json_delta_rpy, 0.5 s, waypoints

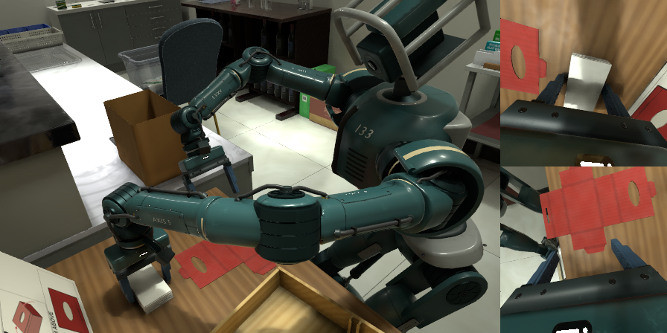R 453 7 59, -31 40 -86, 80 61 -1, 98. L 586 237 20, 2 1 -100, 78 62 2, 71. Base. Camera 354 718 600, 1 -84 -54, -100 2 -6

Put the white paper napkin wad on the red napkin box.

{"right": {"position": {"x": -0.1, "y": 0.0, "z": 0.4}, "rotation": {"roll": 0.0, "pitch": -0.1, "yaw": 0.1}}, "left": {"position": {"x": 0.0, "y": 0.1, "z": 3.7}, "grip": 0.43}, "base": {"forward": 0.0, "left": -0.2, "turn_left": 0.0}}
